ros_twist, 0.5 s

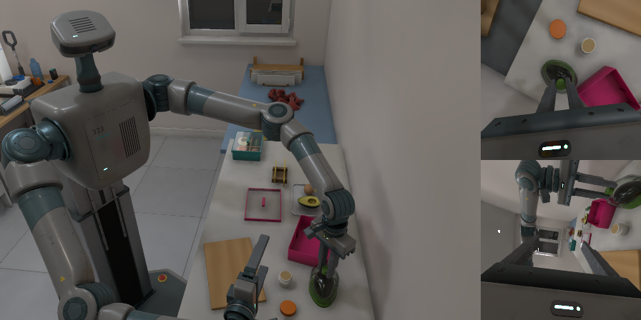R 657 20 230, -29 96 0, 0 0 -100, 110. L 777 185 94, 0 0 -100, -95 31 0, 24. Base. Camera 1018 -550 989, -50 66 -56, 80 59 -2

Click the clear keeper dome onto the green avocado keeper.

right_twist: {linear: {x: -0.001, y: 0.000, z: 0.001}, angular: {x: 0.00, y: 0.00, z: 0.00}}
right_gripper: {position: 0.110}
left_twist: {linear: {x: -0.001, y: -0.001, z: -0.036}, angular: {x: 0.00, y: 0.00, z: 0.00}}
left_gripper: {position: 0.017}
cmd_vel: {linear: {x: 0.000, y: 0.000}, angular: {z: 0.000}}
